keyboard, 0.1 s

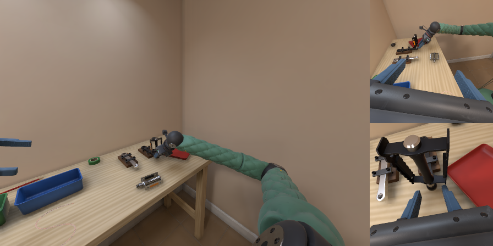R -152 429 726, -50 71 50, 71 0 71, 46. L -477 208 339, 75 34 57, 51 25 -82, 110. Camera 1283, 0 30 95, 100 0 0

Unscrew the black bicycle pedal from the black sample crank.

R> d4 r9 s4 z40 L> s1
